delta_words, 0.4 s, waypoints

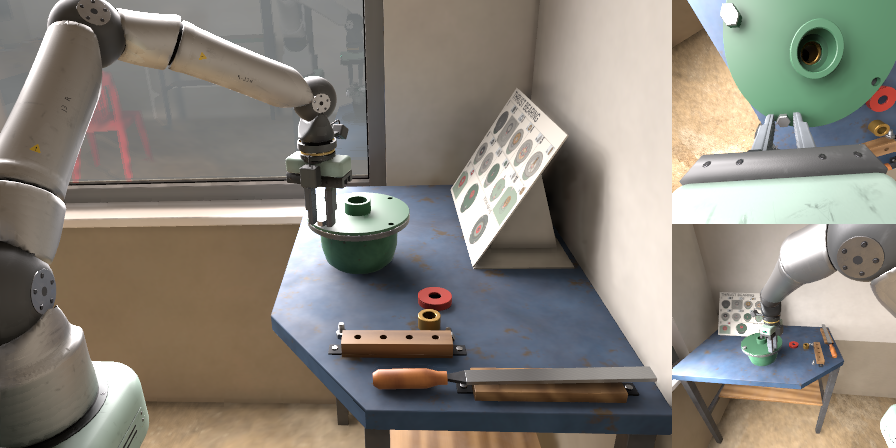R -49 428 974, 0 100 0, 92 1 -40, 26. Camera 553, -2 41 91, 100 5 0

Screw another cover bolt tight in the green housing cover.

R away 1 ccw 51
